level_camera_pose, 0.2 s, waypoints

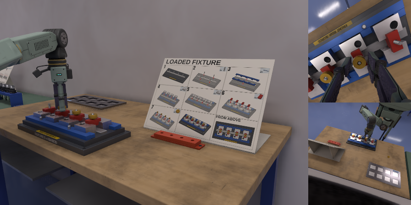R -354 204 894, 0 100 0, -40 0 92, 38. Base. Camera 1164, 0 22 98, 100 2 0
R412551473500600500460500592038 B500500500

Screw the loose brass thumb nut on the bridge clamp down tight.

R412551473500600500422501563000
